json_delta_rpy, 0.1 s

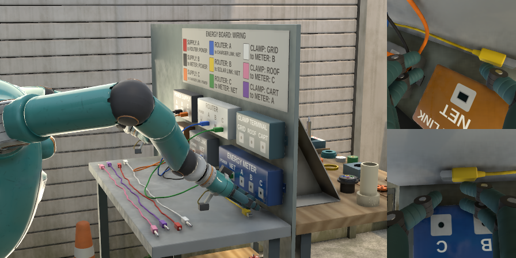R 654 -288 34, 82 0 -58, -1 100 0, 21, tips 0 -21 146, 12 19 146, -12 17 146. L 651 337 41, 69 -56 -46, 42 83 -37, 72, tips 0 44 145, 12 -45 146, -12 -44 147. Base. Camera 27 -1535 510, 34 92 -19, 94 -35 -1

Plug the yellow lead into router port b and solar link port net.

{"right": {"grip": 0.19, "index": {"index_x": 0.0, "index_y": -0.3, "index_z": 1.1}}, "left": {"middle": {"middle_x": 0.0, "middle_y": 0.3, "middle_z": 1.2}}}
